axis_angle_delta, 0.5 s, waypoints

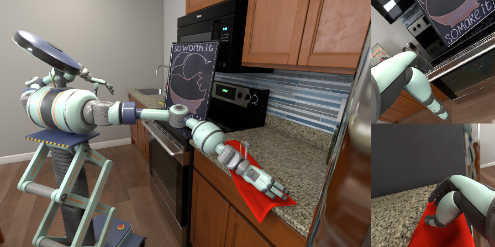R -5 -1008 940, 31 -73 -61, -87 -48 14, 32, tips 15 23 124, 24 70 125, 6 70 125, -10 40 66. L 456 109 1116, 13 -11 -99, -76 63 -17, 96, tips 15 12 123, 21 -106 124, 4 -106 125, -13 -107 122. Camera -691 -866 1388, 90 29 -32, 32 -95 3

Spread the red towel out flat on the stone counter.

right position: 0.1 -0.2 -0.7; rotation: 0.71 -0.31 0.63 0.1; gripper: 3.2; thumb: 0.0 -0.1 0.0; index: 0.0 0.0 0.0; middle: 0.0 0.0 0.0; ring: 0.0 0.0 0.0
left position: 0.1 0.0 0.0
